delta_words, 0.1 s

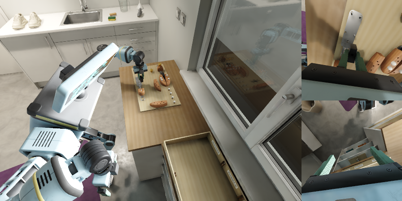R -175 650 181, 0 100 0, 4 0 100, 110. L -104 854 1032, 0 100 0, 95 0 32, 21. Base. Camera 945, -2 74 67, 100 2 0

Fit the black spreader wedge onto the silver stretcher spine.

R right 0 L left 8 down 6 away 12 cw 6 close 12 B500500500
